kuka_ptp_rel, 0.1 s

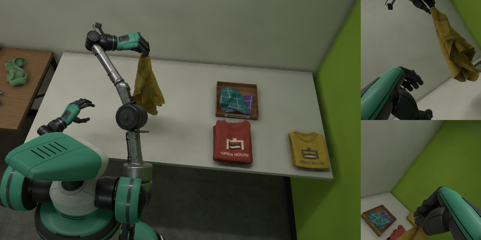R joints 135 -4 -104 37 47 -116 76, 610 -167 1345, 20 -53 -82, 29 -77 57, 0, tips 13 39 124, 21 49 125, 3 50 127, -13 47 121, -27 49 109. L joints 8 34 -6 141 36 -44 16, 478 99 1036, 57 -47 -67, -64 25 -73, 56, tips 15 -12 124, 21 -84 126, 4 -83 125, -13 -84 122, -27 -83 109. Torso joints 230. Base. Camera -360 -400 2262, 57 4 -82, 11 -99 2

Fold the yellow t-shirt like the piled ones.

R: PTP_REL {A1 0.01, A2 0.06, A3 0.01, A4 0.08, A5 0.01, A6 -0.01, A7 0.02}
L: PTP_REL {A1 2.72, A2 -3.56, A3 -2.63, A4 -0.35, A5 -3.88, A6 -4.54, A7 3.85}
L: GRIP(51.2)
L: SET_thumb({thumb_x 0.1, thumb_y -3.1, thumb_z 0.0})
L: SET_index({index_x 0.0, index_y -1.9, index_z 0.0})
L: SET_middle({middle_x 0.0, middle_y -1.3, middle_z 0.0})
